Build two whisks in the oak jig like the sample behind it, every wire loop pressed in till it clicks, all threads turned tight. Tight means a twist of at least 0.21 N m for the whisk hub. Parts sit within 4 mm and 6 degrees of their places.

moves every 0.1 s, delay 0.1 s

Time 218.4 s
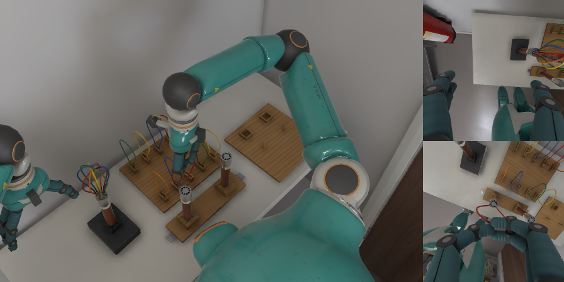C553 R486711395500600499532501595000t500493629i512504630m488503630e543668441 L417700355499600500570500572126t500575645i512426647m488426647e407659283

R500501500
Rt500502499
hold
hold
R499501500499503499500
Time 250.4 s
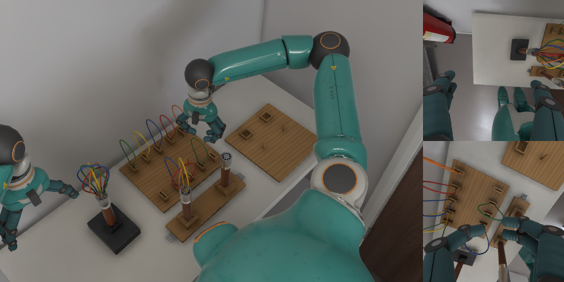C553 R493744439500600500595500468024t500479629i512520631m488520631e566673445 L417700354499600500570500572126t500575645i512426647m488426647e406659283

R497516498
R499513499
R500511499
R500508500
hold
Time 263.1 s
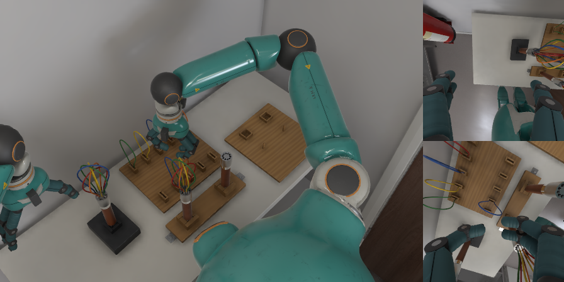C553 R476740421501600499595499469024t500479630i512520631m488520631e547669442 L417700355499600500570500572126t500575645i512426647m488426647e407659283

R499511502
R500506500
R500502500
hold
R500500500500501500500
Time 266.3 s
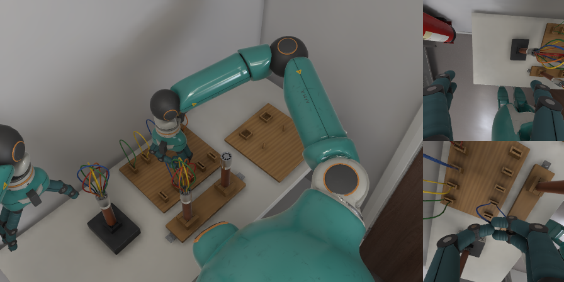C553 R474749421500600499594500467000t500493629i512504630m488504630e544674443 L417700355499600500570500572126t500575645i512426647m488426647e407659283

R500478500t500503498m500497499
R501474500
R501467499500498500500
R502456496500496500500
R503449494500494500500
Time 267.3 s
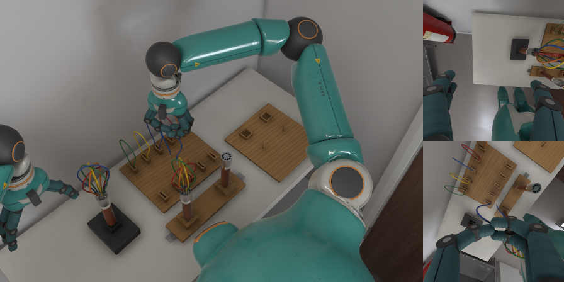C553 R476706417500600499598500481000t500493629i512504630m488503630e548654437 L417700355499600500570500572126t500575645i512426647m488426647e407659283

R504447491500491500500
R505449489500489500500
R507451484500485500500e496478486
R509456478500479499500e501472482
R511468474499475499500e502479486
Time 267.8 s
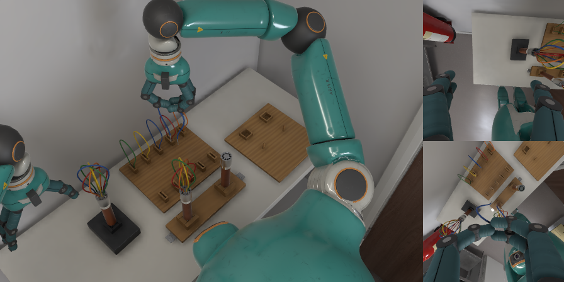C553 R479678410500600498600500504000t500493629i512504630m488503630e547642430 L417700355499600500570500572126t500575645i512426647m488426647e407659283

R512486472499473500500
R512496474499474500500
R510500479499478499500
R506502485499485499500
R503505491499492500500
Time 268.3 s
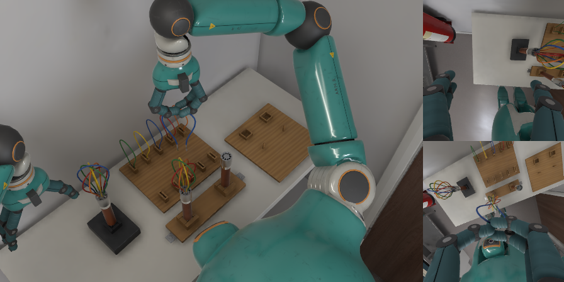C553 R485672397501600497588500548000t500493629i512504630m488503630e547641429 L417700355499600500570500572126t500575645i512426647m488426647e407659283

R501506497
R501503500500499500500
R500501500
hold
hold
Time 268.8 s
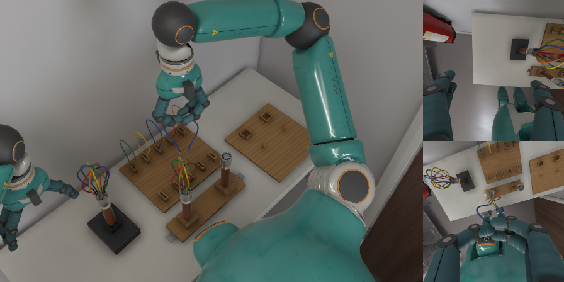C553 R485674395502600497585500552000t500493629i512504630m488503630e547641429 L417700355499600500570500572126t500575645i512426647m488426647e407659282

hold
R499501500500501502500
R499503499500501503500
R500504499
R500505500499500501500
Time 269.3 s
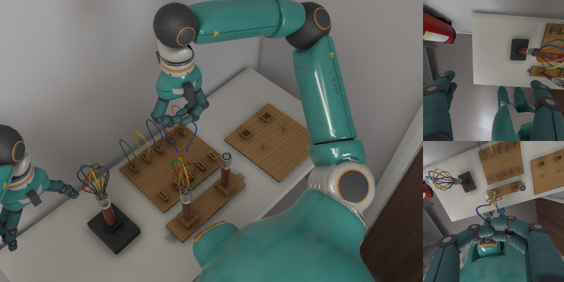C553 R485675395499600497586503551000t500493629i512504630m488503630e548642430 L417700355499600500570500572126t500575645i512426647m488426647e407659282

R500509500
R500513500
R500519500
R500526500e502507505
R500534501e503510507
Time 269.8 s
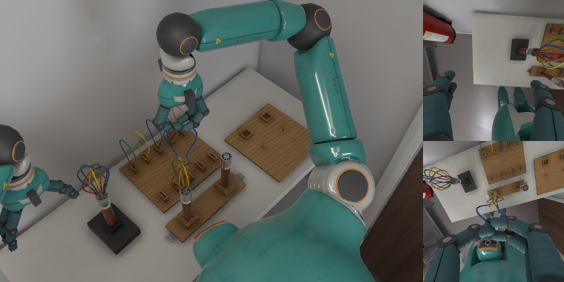C553 R485682395498600496586503551000t500493629i512504630m488503630e549645432 L417700355499600500570500572126t500575645i512426647m488426647e407659283

R500540500e502514509
R500538500e501514508
R500533500
R500527500
R499521500
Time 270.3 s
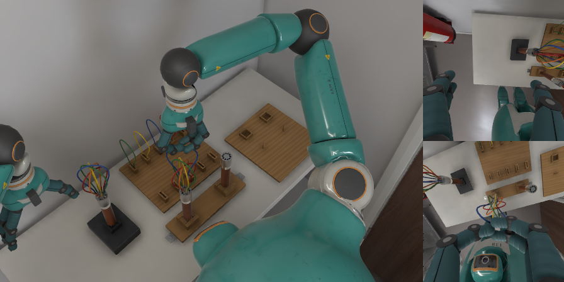C553 R485701395499600496586503551000t500493629i512504630m488503630e549652436 L417699354499600500570500572126t500575645i512426647m488426647e407659282

R499514500
R500509500i500497499
hold
R500501500
hold
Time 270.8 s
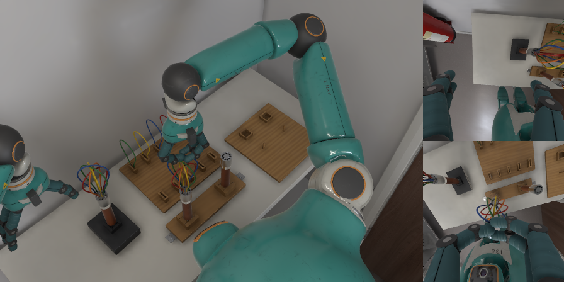C553 R485707395498600496586503551000t500493629i512504630m488503630e549654437 L417700355499600500570500572126t500575645i512426647m488426647e407659282

hold
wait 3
R501501500
R502502501
R502504501
R501505500
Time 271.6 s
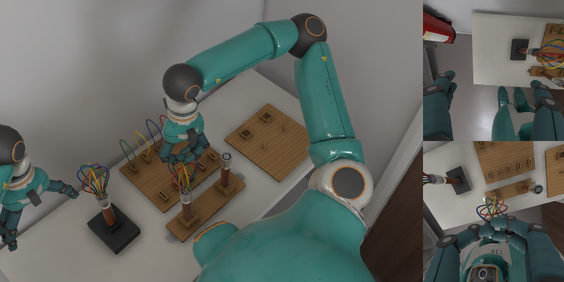C553 R486708395498600496586503551000t500493629i512504630m488503630e550654437 L417700355499600500570500572126t500575645i512426647m488426647e407659282

R500505500
R500505500
R500505500
R500504500
hold
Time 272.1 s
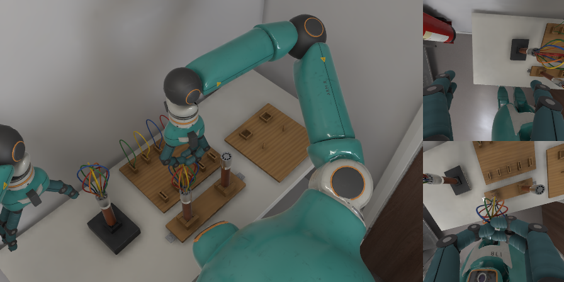C553 R486710395498600496586503551000t500493629i512504630m488503630e549656438 L417700355499600500570500572126t500575645i512426647m488426647e407659282

R500501500
hold
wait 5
R500503500
R500507500
R500508500
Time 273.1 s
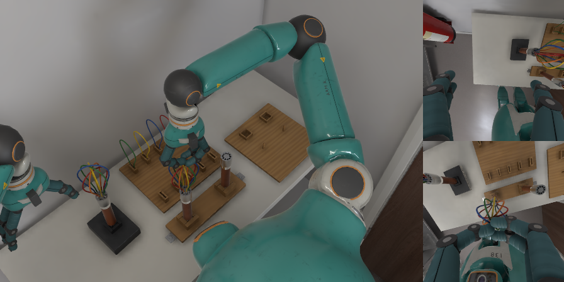C553 R485712395498600496586504551000t500493628i512503630m488503630e549656438 L417700354499600500570500572126t500575645i512426647m488426647e407659282

R500510500
R500512500
R501513501
R501512501
hold
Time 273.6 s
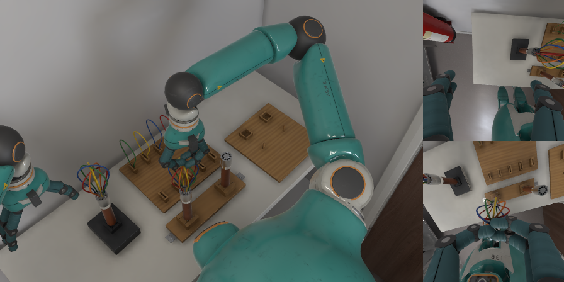C553 R485713395497600496586504551000t500493626i512504627m488502629e549657438 L417700354500600500570500572126t500575645i512426647m488426647e407659282

hold
R501506501t500502502i500498502m500500499
R501501500t500495503i500506503m500507501
R501500500t500488503i500513503m500515502
Rt500486503i500516502m500515501
Ri500512501m500512501
R500498500i500506500m500506500
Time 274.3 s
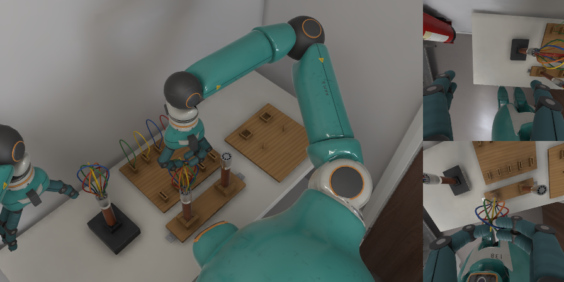C553 R486713395498600496586503551017t500482630i512516630m488516630e549657438 L417700355499600500570500572126t500575645i512426647m488426647e407659282

R500488500e502492497
R499477503500501500500e503488495
R496480516500506499500e506493498
R493490531500512499500
R491505543500515499500
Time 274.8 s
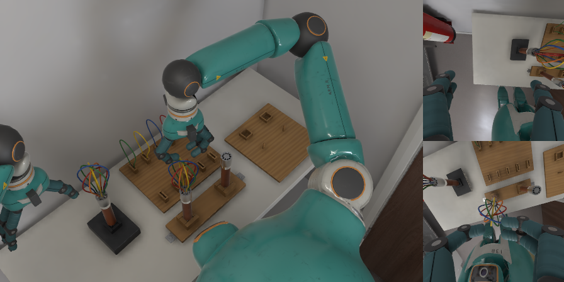C553 R484705400499600496589503546024t500479630i512520630m488520631e551654437 L417699354499600501570500572126t500575645i512426647m488426647e407659282

R489514548501517500500
R489523547501517500500
R489529543501516500500
R490532541501515500500
R490532541501515500500
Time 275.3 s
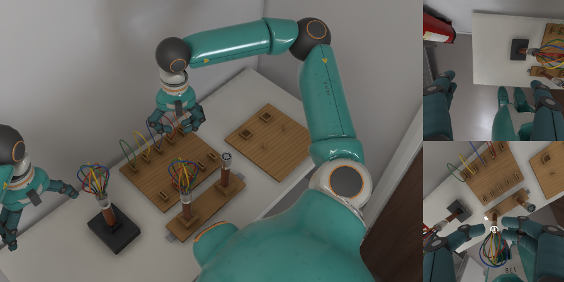C553 R479716424499600497599502517024t500479630i512520630m488520631e553662441 L417700355499600500570500572126t500575645i512426647m488426647e407659282

R490533542501515500500e495513504
R490533542501515500500
R490533542501515500500
R490532541501515499500
R491531539501514499500
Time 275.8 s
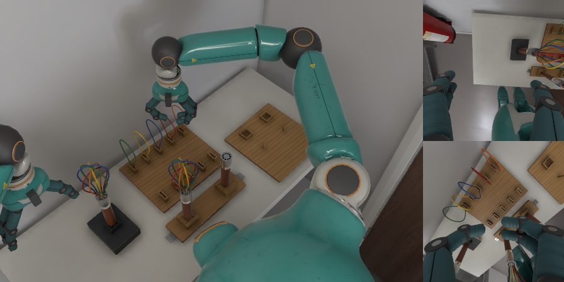C553 R474733447499600499599501489024t500479630i512520630m488520631e548671443 L417700355499600500570500572126t500575645i512426647m488426647e407659282

R491529535501513500500
R493524529501511500500
R495518523501508500500
R496512516501505500500
R498507509500503500500
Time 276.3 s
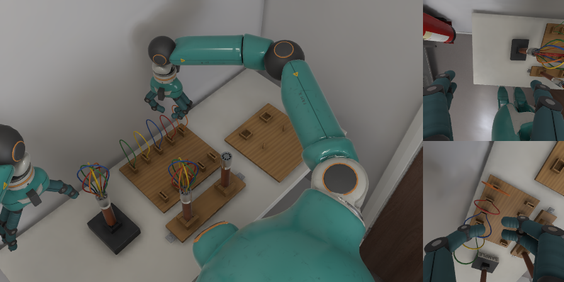C553 R470746463500600500595500469024t500479630i512520630m488520631e541678443 L417700355499600500570500572126t500575645i512426647m488426647e407659283

R499504504
hold
hold
hold
hold
R497506498
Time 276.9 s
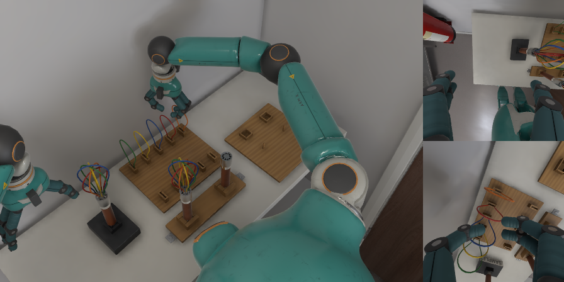C553 R470748464500600499595500467024t500479630i512520630m488520631e540679443 L417700355499600500570500572126t500575645i512426647m488426647e407659283

R494512496500499500500
R495515496
R497514499500499500500
R499511500
R500508500
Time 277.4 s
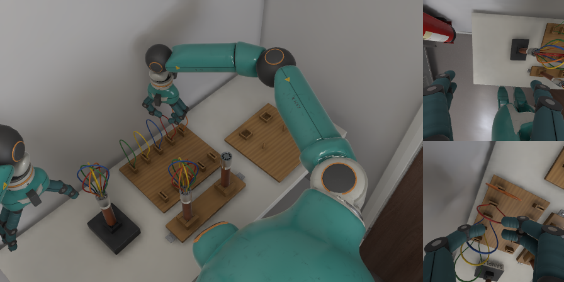C553 R468754463500600499595499469024t500479630i512520630m488520631e538682442 L417700355499600500570500572126t500575645i512426647m488426647e407659283

R500504500
hold
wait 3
Rt500507499i500495500m500495500
hold
Ri500495500m500495500
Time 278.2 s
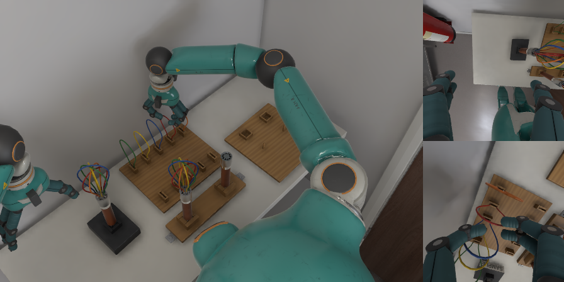C553 R468755463500600499595500469016t500484629i512517631m488516631e538683442 L417700355499600500570500572126t500575645i512426647m488426647e407659283

Rt500503500i500495500m500495500
Ri500495500m500495500
Rt500502500i500495500m500495500
Rt500503500i500495500m500495500
Rt500504500i500495500m500495500
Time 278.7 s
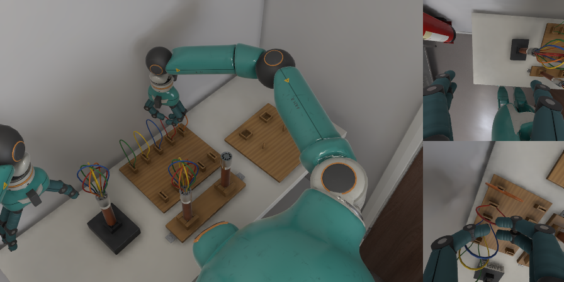C553 R468755463500600499595500469005t500487629i512510631m488510631e538683442 L417700355499600500570500572126t500575645i512426647m488426647e407659283

Rt500504500i500495500m500495500
Rt500504500i500496500m500496500
Rt500504500i500497500
Rt500500499i500499500
R500496500t500502499i500498499m500497499
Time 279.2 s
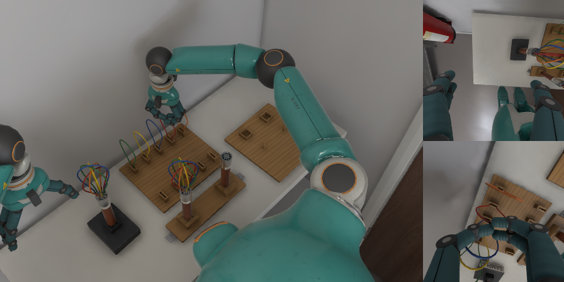C553 R468755463500600499595500469000t500492629i512505631m488504631e538683442 L417700355499600500570500572126t500575645i512426647m488426647e407659283

R500488500t500502498i500497498m500497498
R500479500
R500475499
R500469499t500502499
R500460500
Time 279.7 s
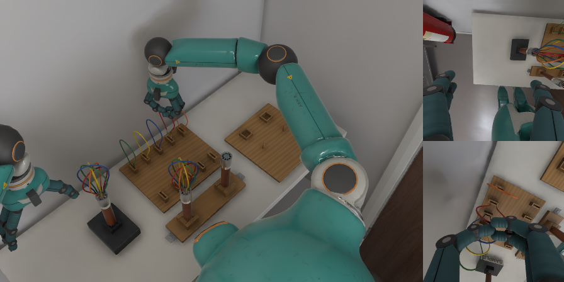C553 R468744463500600499595500469000t500493629i512504630m488503630e539678442 L417700355499600500570500572126t500575645i512426647m488426647e407659283

R504455497500504500500
R511457490500511500500e515474498
R521464481500521500500
R529475472499530500500
R534481467499535500500
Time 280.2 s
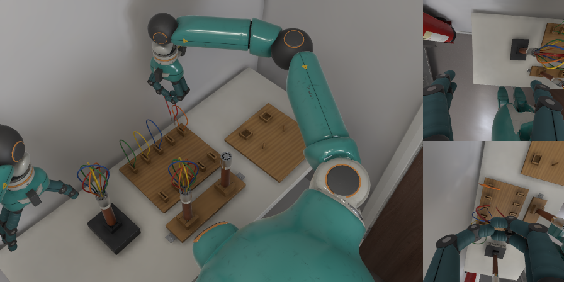C553 R476724455499600500582500443000t500493629i512504630m488503630e549665442 L416700355499600500570500572126t500575645i512426647m488426647e407659283

R536483466499537500500
R536483466499538500500
R535483466499538500500
R534484466499537500500e533485492
R533484467498536500500
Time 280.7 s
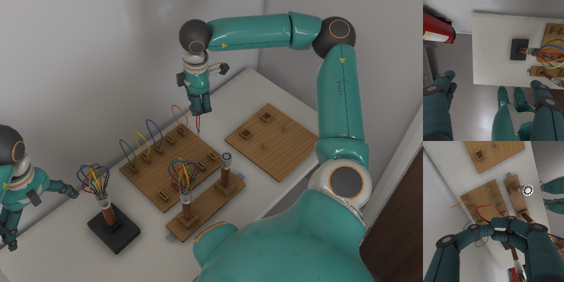C553 R495714437499600501526501403000t500493629i512504630m488503630e570657440 L417700355500600500570500572126t500575645i512426647m488426647e407659282

R530487470498532500500
R527493474499528499500
R521496480499523499500
R517499483499519500500
R512502488499513500500
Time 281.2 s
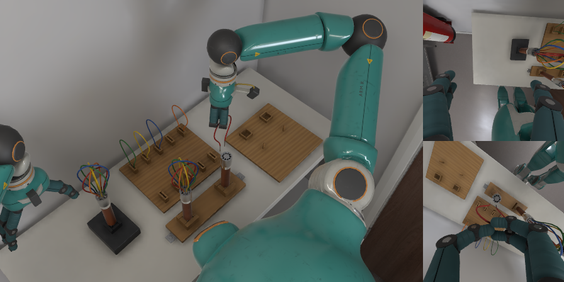C553 R508710424499600501477500403000t500493629i512504630m488503630e582655436 L416700355500600500570500572126t500575645i512426647m488426647e407659282

R506505494500507500500
R502506498
hold
hold
hold
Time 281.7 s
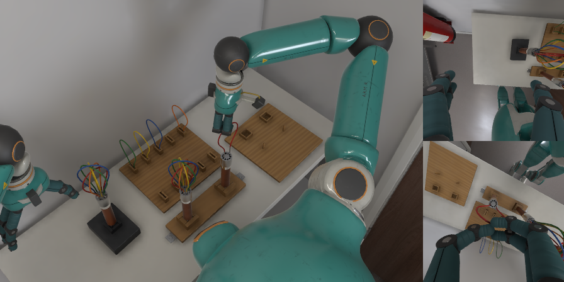C553 R510712422499600501471501404000t500493629i512504630m488503630e584655436 L417700355499600500570500572126t500575645i512426647m488426647e407659282

hold
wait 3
R500501500500505500500
R500502500500511501500
R501502500500513501500
R501501501501512501500
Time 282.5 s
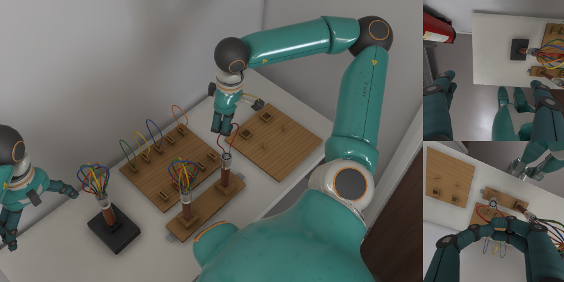C553 R510713422498600501459500409000t500493629i512504630m488503630e584655436 L417700355499600500570500572126t500575645i512426647m488426647e407659282

R500500501501509501500
R500500500500506501500
R500500500500503500500
hold
hold
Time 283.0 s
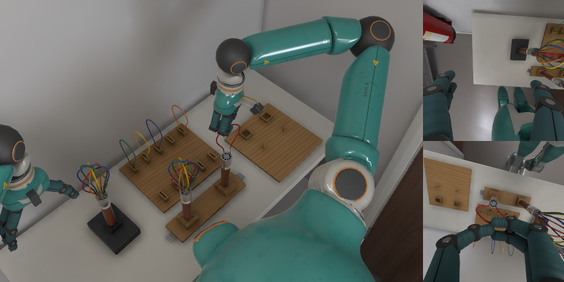C553 R510713423498600502451501413000t500493629i512504630m488503630e584655436 L417700355499600500570500572126t500575645i512426647m488426647e407659282

hold
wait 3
R500501499500502500500
R500502499500504501500
R500503499
R500505500499501500500
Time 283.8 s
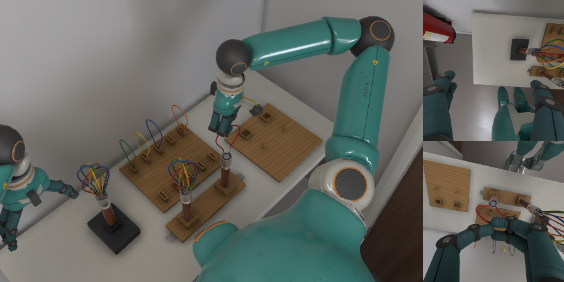C553 R510713422497600503448501415000t500493629i512504630m488503630e585655436 L417700355499600500570500572126t500575645i512426647m488426647e407659282

R500506500
R500505500
R500504500
R500504500
hold
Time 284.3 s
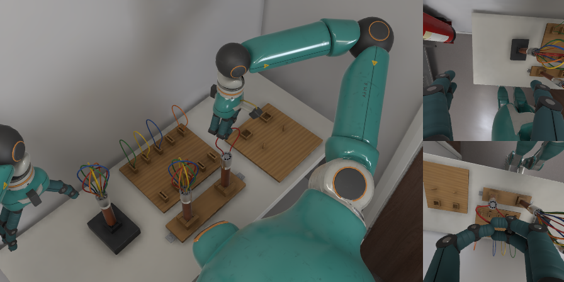C553 R510716422497600502447500415000t500493629i512504630m488503630e584656436 L417700355499600500570500572126t500575645i512426647m488426647e407659282

hold
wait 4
R500504500t500506496i500495497m500496497
R500507500t500511493i500491495m500492495e499498500
R500508500t500514490i500488492m500489493
R500510500
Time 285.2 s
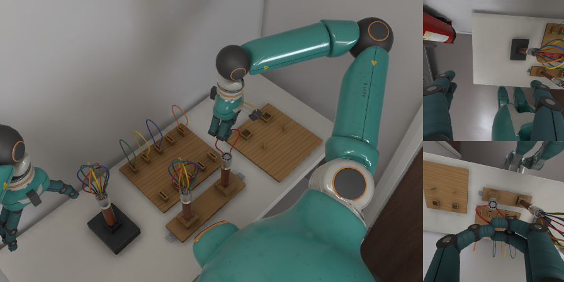C553 R510717422497600502447500415000t500494628i512504629m488500628e585655436 L417699354499600500570500572126t500575645i512426647m488426647e407658282

R501513500t500511493i500489495m500493496
R501513501t500508496i500491497m500496498
R501513501t500506498i500493499m500498499
hold
hold
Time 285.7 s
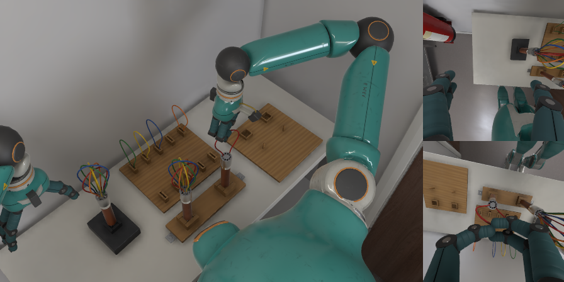C553 R509718422497600502448500415000t500494626i512505627m488500628e584656436 L417700354500600500570500572126t500575645i512426647m488426647e407659282

Rt500507498i500492499m500497498
hold
R502512500t500508497i500491498m500496497
R502511500m500496498
R502506500t500503500i500497501m500502500
R502501500t500493503i500507503m500512503
R501501501t500486504i500513503m500517503
Rt500484504i500514503m500513502
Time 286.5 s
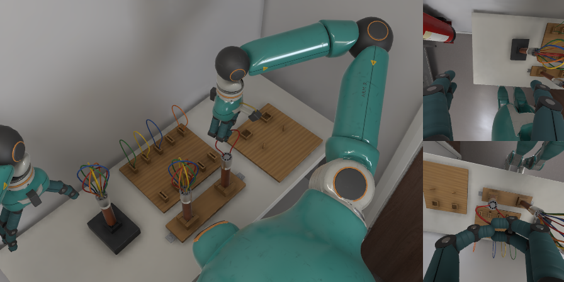C553 R510718423498600502447500415004t500488628i512509629m488509630e584656437 L416700355499600500570500572126t500575645i512426647m488426647e407659282

Ri500511501m500511501
R500497499t500496500
R500488500i500503500
R499479502500499500500
R494480510500490500500t500501500
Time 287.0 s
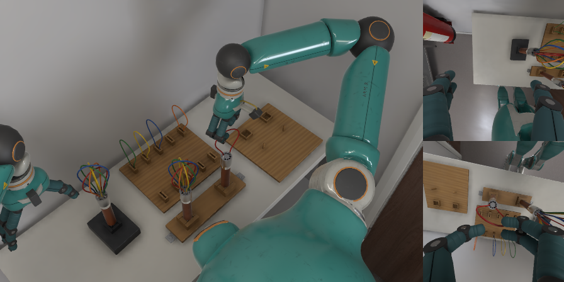C553 R510713423497600502448500415024t500478629i512520630m488519631e585655436 L417699355499600500570500572126t500575645i512426647m488426647e407659282

R487486520500480499500
R480496530500469499500
R476506538500462499500e479504507
R475513541501459499500
R475516539501460500500
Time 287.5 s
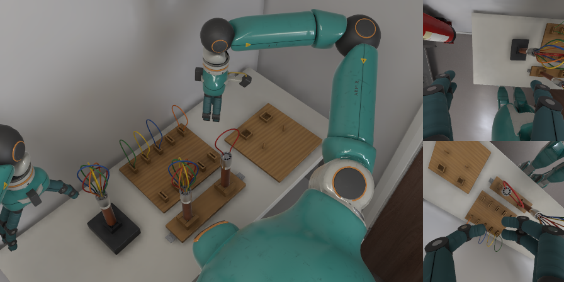C553 R499713439498600499503499400024t500479630i512520630m488520631e575657439 L416700355500600500570500572126t500575645i512426647m488426647e406659283

R477522536501463500500
R479531533501465499500
R480535531501467500500
R479536531501468500500
R480535530502469500500
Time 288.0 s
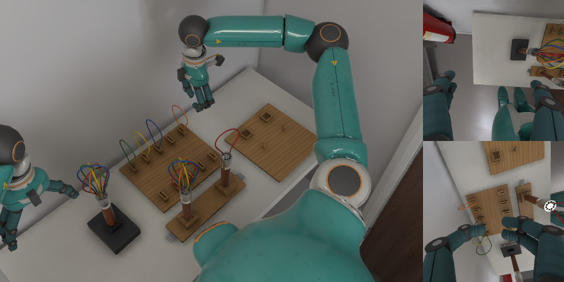C553 R488728457500600498563499422024t500479630i512520630m488520631e561666443 L417700355499600500570500572126t500575645i512426647m488426647e407659282

R481534529502470500500
R484529526501473500500e476517502
R486525522501477500500e479514500
R489520517501482501500
R492516513501486500500
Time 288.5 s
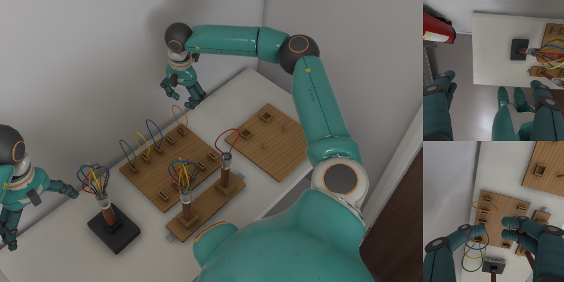C553 R479743470500600499591499458024t500479630i512520630m488520631e549675444 L417699355499600500570500572126t500575645i512426647m488426647e407659282

R494511509501490500500
R496507505501494500500
hold
R500501501
hold
hold
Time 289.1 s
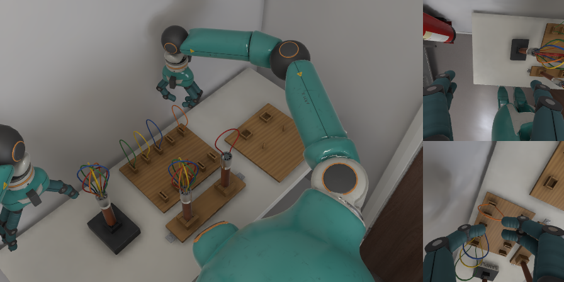C553 R478746473500600500595500468024t500479630i512520630m488520631e546678444 L417700355499600500570500572126t500575645i512426647m488426647e407659282

hold
R498507498
R496513497
R497516497500499500500
R499514499
R500511500
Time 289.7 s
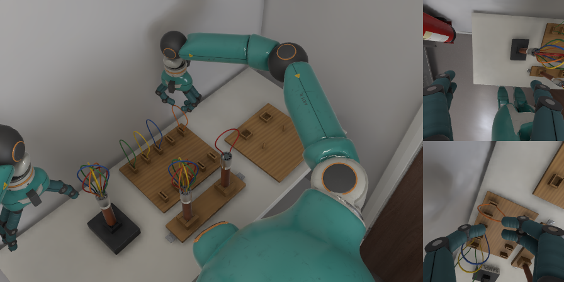C553 R477751472500600500595500469024t500479630i512520630m488520631e545681444 L416700355499600500570500572126t500575645i512426647m488426647e407659283

R500508500
hold
R500502500
hold
hold
hold
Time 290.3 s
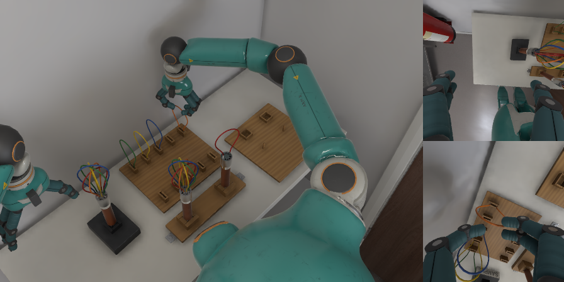C553 R477754472500600500595500469024t500479630i512520630m488520631e545682444 L417700355499600500570500572126t500575645i512426647m488426647e407659283

Rt500505500i500495500m500495500
hold
Ri500495500m500495500
Rt500503500i500495500m500495500
Rt500503500i500495500m500495500
Rt500503500i500495500m500495500
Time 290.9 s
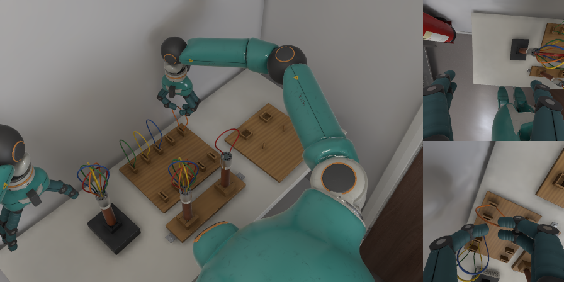C553 R477754472500600500595500469010t500485630i512513630m488512631e545682444 L417700355499600500570500572126t500575645i512426647m488426647e407659283

Rt500504500i500495500m500495500
Rt500504500i500495500m500495500
Rt500504500i500495500m500495500
Rt500504500i500495500m500496500
Rt500505500i500497500
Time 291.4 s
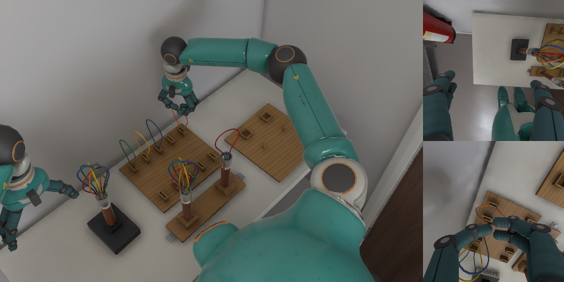C553 R477754472500600500595500469000t500491630i512506631m488505631e545682444 L417700355499600500570500572126t500575645i512426647m488426647e407659283

Rt500500499i500499499m500499499
R500495500t500502498i500498499m500497499
R500488500t500503497i500497498m500497498
R500480500i500497499
R500476500
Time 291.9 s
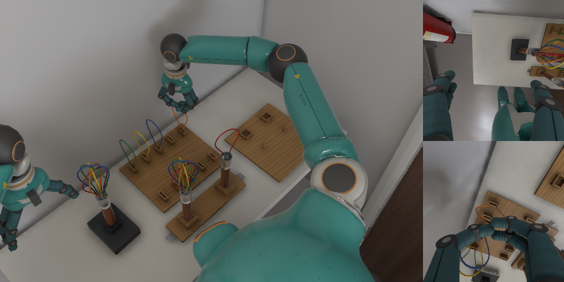C553 R477749472500600500595500469000t500493629i512504630m488503630e545680444 L417700355499600500570500572126t500575645i512426647m488426647e407659283

R503470496499502500500t500502499
R508464488499506500500
R512459481500509500500
R516458476500512500500
R517459474499513500500e524475496
